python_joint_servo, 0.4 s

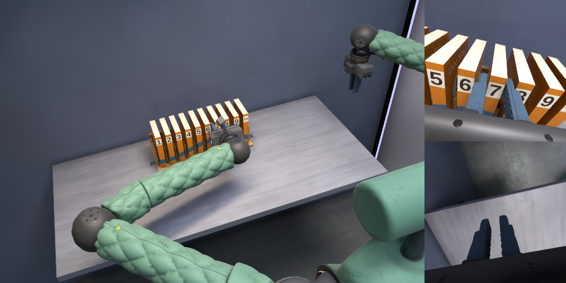R joints 105 56 -89 97 100 -102 -48, 788 -375 181, 0 0 -100, -100 1 0, 15. L joints 94 49 -97 123 11 -73 -89, 841 157 140, 98 0 -21, 0 -100 0, 24. Torso joints 453. Base. Camera -266 480 1067, 73 -20 -66, -32 -94 -8
right.servo_j([1.826, 0.985, -1.552, 1.696, 1.737, -1.773, -0.831])
right.gripper.move(0.015)
left.servo_j([1.645, 0.854, -1.687, 2.143, 0.192, -1.276, -1.546])
left.gripper.move(0.024)
torso.move(0.453)
base.move(0.000, 0.000, 0.000)

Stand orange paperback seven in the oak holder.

right.servo_j([1.827, 0.982, -1.554, 1.695, 1.733, -1.778, -0.830])
right.gripper.move(0.065)
left.servo_j([1.667, 0.894, -1.662, 2.277, 0.228, -1.372, -1.556])
left.gripper.move(0.064)
